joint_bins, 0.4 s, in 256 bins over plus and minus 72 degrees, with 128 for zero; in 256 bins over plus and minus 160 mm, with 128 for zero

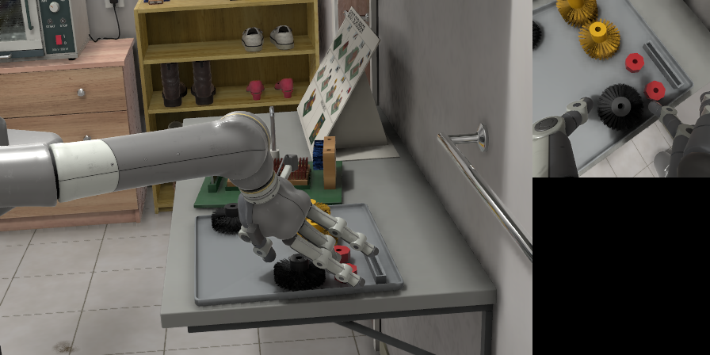R joints 57 91 89 101 -95 75 28, 645 79 50, 12 49 -86, 98 -17 3, 95, tips 0 -60 176, 30 124 157, 0 58 178, -30 124 157. Torso joints 722. Camera 1124 -1166 690, -37 86 -35, 93 37 -5

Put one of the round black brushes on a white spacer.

128 132 127 128 124 128 128 161 128 128 128 128 128 128 128 128 128 128 128 128 133
